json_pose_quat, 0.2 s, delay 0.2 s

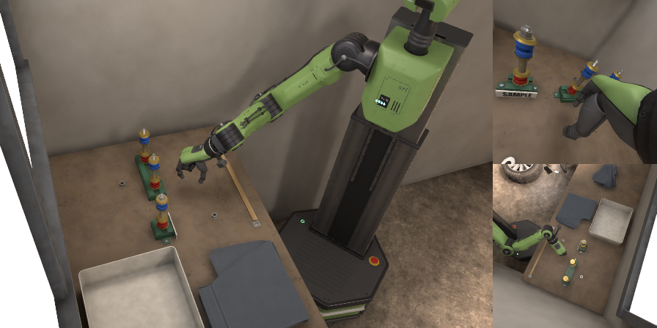R 491 -442 902, 5 0 -100, 36 -93 2, 31, tips 15 12 125, 15 72 126, 6 43 74, -10 40 66. Base. Camera 1356 154 2109, -62 -29 -73, -53 84 11
{"arm": {"position": [0.491, -0.442, 0.902], "rotation": [0.007, 0.983, 0.184, 0.023], "gripper": 0.031, "thumb": [0.015, 0.012, 0.125], "index": [0.015, 0.072, 0.126], "middle": [0.006, 0.043, 0.074], "ring": [-0.010, 0.040, 0.066]}, "base": [0.000, 0.000, 0.000]}

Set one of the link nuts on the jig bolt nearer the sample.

{"arm": {"position": [0.500, -0.387, 0.868], "rotation": [-0.003, 0.942, 0.337, 0.004], "gripper": 0.018, "thumb": [0.015, 0.025, 0.123], "index": [0.016, 0.060, 0.123], "middle": [0.006, 0.043, 0.073], "ring": [-0.010, 0.040, 0.065]}}
